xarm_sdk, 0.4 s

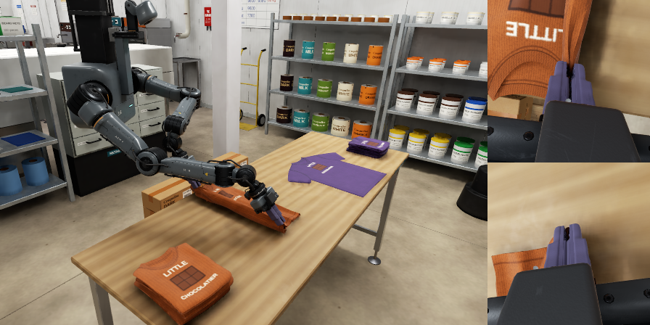R 790 -430 58, 62 -20 -76, -55 -80 -24, 4. L 437 -183 60, 50 -19 -85, -56 -82 -15, 7. Base. Camera 691 -1452 730, -4 92 -40, 100 5 2
right.set_servo_cartesian([789.8, -429.5, 57.6, -162.4, -37.5, -45.2])
right.set_gripper_position(36)
left.set_servo_cartesian([436.8, -182.9, 59.9, -170.1, -30.9, -39.5])
left.set_gripper_position(60)
base.move(0.0, 0.0, 0.0)

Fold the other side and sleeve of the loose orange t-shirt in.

right.set_servo_cartesian([782.3, -440.8, 43.3, -159.0, -36.4, -47.3])
right.set_gripper_position(7)
left.set_servo_cartesian([427.1, -196.5, 42.9, -168.6, -29.6, -39.7])
left.set_gripper_position(69)
base.move(0.0, 0.1, 0.0)
